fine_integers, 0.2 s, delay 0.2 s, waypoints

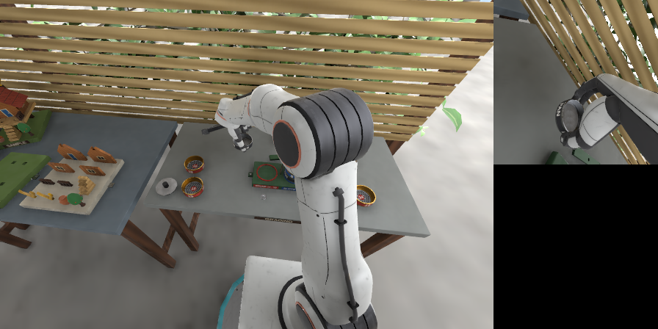R 673 270 109, 8 -26 -96, 97 24 2, 83, tips 22 12 177, 34 116 178, 9 117 178, -14 59 80, -31 59 72. Base. Camera 18 167 736, 63 8 -77, 12 -99 0
67339,26955,10914,17912,22892,-2233,8348,2174,1177,17681,3404,11622,17814,854,11687,17777,-1439,5928,8026,-3107,5914,7245,0,0,0

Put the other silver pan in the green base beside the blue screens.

57532,16667,12914,20309,21108,-2779,6893,2332,4035,17388,3247,10193,17615,894,10150,17485,-1480,6072,7938,-3047,5912,7216,19,-35,-4
